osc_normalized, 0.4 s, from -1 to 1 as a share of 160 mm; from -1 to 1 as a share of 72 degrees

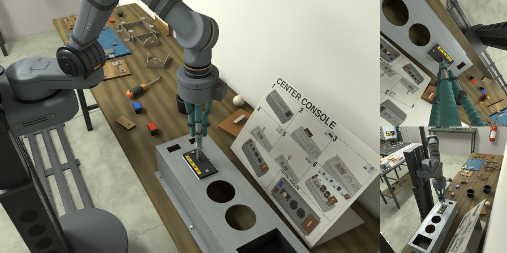R 406 -378 211, 2 -1 -100, -100 1 -2, 19. Base. Camera 58 -973 831, 36 67 -65, 88 -48 -1

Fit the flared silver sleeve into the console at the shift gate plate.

[0.000, 0.000, -0.191, 0.000, 0.000, 0.000, 0.78, 0.000, 0.000, 0.000]
